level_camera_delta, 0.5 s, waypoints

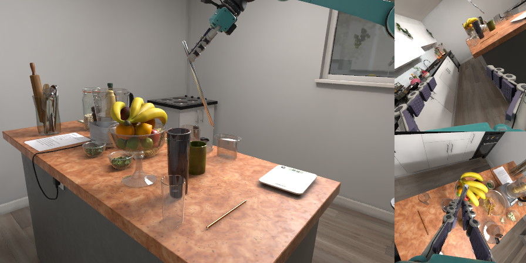R -13 -16 866, -62 78 1, -16 -14 98, 9. L 435 335 76, -80 7 60, 58 36 73, 116. Camera 463, 1 26 96, 100 -3 0

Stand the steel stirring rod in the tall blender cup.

R418469487481517523496 L500500500500500500500
